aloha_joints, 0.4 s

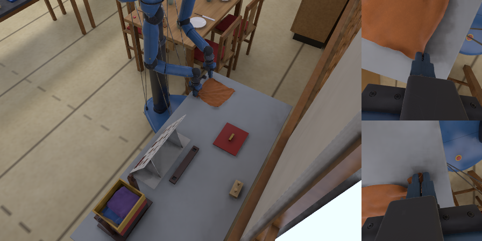R joints -31 -14 96 -1 -80 128, 304 -83 14, 3 0 -100, -99 12 -3, 7. L joints -20 -25 106 0 -66 -69, 312 135 34, 24 -8 -97, -97 -3 -24, 2. Torso joints 818. Base. Camera 957 -1233 1531, -33 48 -82, 83 56 0
[-0.342, -0.431, 1.842, -0.008, -1.154, -1.204, 0.02, -0.544, -0.247, 1.669, -0.011, -1.398, 2.239, 0.07, 0.818, 0.000, 0.000, 0.000]

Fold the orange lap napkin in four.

[-0.342, -0.430, 1.842, -0.009, -1.155, -1.204, 0.00, -0.538, -0.244, 1.659, -0.012, -1.393, 2.233, 0.06, 0.817, 0.000, 0.000, 0.000]
